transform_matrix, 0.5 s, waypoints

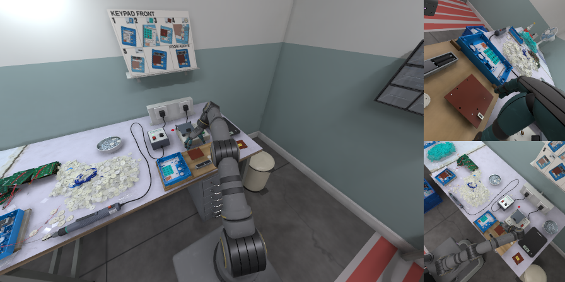R 558 -85 50, 0 0 -100, 1 100 0, 81, tips 12 -10 103, 18 89 104, 3 89 105. Base. Head -29 41. Camera 14 117 580, 66 -37 -66, -49 -87 0
matrix: -1.000 0.008 0.004 0.558 0.008 1.000 -0.001 -0.085 -0.004 -0.001 -1.000 0.050; gripper: 0.081; thumb: 0.012 -0.010 0.103; index: 0.018 0.089 0.104; middle: 0.003 0.089 0.105
base: 0.000 0.000 0.000
head: -0.507 0.715

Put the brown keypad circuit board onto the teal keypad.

matrix: -1.000 0.008 0.004 0.533 0.008 1.000 -0.001 -0.064 -0.004 -0.001 -1.000 0.036; thumb: 0.013 -0.010 0.103
base: 0.000 -0.001 0.000
